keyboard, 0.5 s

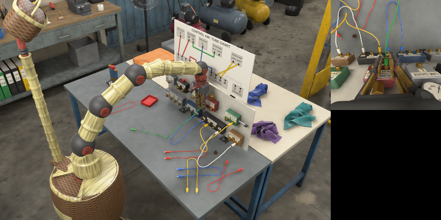R 206 1166 1537, 8 99 6, -63 0 78, 21. Base. Camera 1394, -1 61 79, 100 2 0

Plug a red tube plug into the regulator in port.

> a4 r3 s3 z6
